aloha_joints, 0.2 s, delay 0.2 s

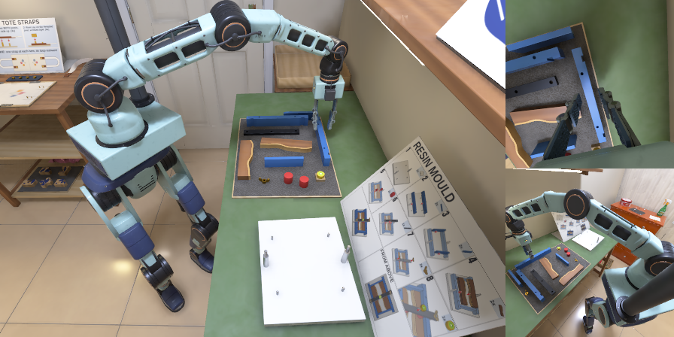R joints -54 68 13 48 -14 64 116, 374 586 85, 1 1 -100, 77 64 1, 41. Torso joints 406. Base. Camera 765 -234 709, -49 52 -70, 76 65 -4
[-0.950, 1.190, 0.227, 0.840, -0.240, 1.119, 2.019, 0.30, 0.406, 0.000, 0.000, 0.000]

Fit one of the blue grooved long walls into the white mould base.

[-0.958, 1.243, 0.218, 0.835, -0.240, 1.071, 2.023, 0.30, 0.406, 0.000, 0.000, 0.000]
